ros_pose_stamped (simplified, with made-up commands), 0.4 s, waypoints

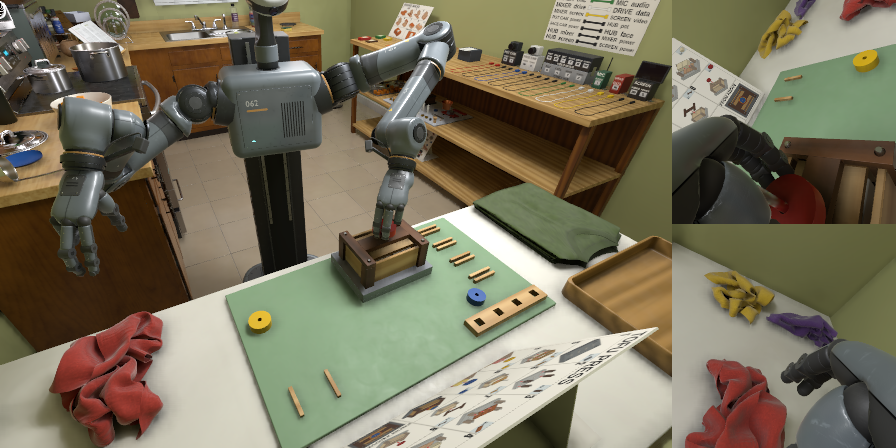R 558 -402 253, 0 0 -100, 94 -34 0, 96, tips 16 -12 122, 29 106 123, 6 107 124, -13 40 66. L 543 170 155, -1 -2 -100, -83 56 0, 53, tips 17 -10 124, 27 -80 125, 6 -80 125, -14 -42 56. Camera 1155 -154 672, -76 25 -60, 31 95 0
right_pose: {position: {x: 0.5584, y: -0.4018, z: 0.2535}, orientation: {x: 0.818, y: 0.575, z: 0.002, w: 0.001}}
right_gripper: {position: 0.0960}
right_thumb: {thumb_x: 0.0165, thumb_y: -0.0124, thumb_z: 0.1218}
right_index: {index_x: 0.0291, index_y: 0.1059, index_z: 0.1235}
right_middle: {middle_x: 0.0056, middle_y: 0.1068, middle_z: 0.1245}
right_ring: {ring_x: -0.0131, ring_y: 0.0403, ring_z: 0.0662}
left_pose: {position: {x: 0.5427, y: 0.1699, z: 0.1546}, orientation: {x: 0.469, y: -0.883, z: 0.004, w: 0.010}}
left_gripper: {position: 0.0533}
left_thumb: {thumb_x: 0.0166, thumb_y: -0.0102, thumb_z: 0.1236}
left_index: {index_x: 0.0265, index_y: -0.0797, index_z: 0.1249}
left_middle: {middle_x: 0.0056, middle_y: -0.0802, middle_z: 0.1249}
left_ring: {ring_x: -0.0135, ring_y: -0.0424, ring_z: 0.0563}

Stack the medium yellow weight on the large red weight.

right_pose: {position: {x: 0.5585, y: -0.4020, z: 0.2534}, orientation: {x: 0.818, y: 0.575, z: 0.002, w: 0.000}}
right_thumb: {thumb_x: 0.0166, thumb_y: -0.0119, thumb_z: 0.1222}
right_index: {index_x: 0.0291, index_y: 0.1054, index_z: 0.1238}
right_middle: {middle_x: 0.0056, middle_y: 0.1069, middle_z: 0.1243}
right_ring: {ring_x: -0.0132, ring_y: 0.0403, ring_z: 0.0663}
left_pose: {position: {x: 0.5426, y: 0.1699, z: 0.1543}, orientation: {x: 0.469, y: -0.883, z: 0.004, w: 0.010}}
left_gripper: {position: 0.0764}
left_thumb: {thumb_x: 0.0166, thumb_y: -0.0002, thumb_z: 0.1237}
left_index: {index_x: 0.0276, index_y: -0.0924, index_z: 0.1249}
left_middle: {middle_x: 0.0056, middle_y: -0.0928, middle_z: 0.1249}
left_ring: {ring_x: -0.0135, ring_y: -0.0401, ring_z: 0.0650}
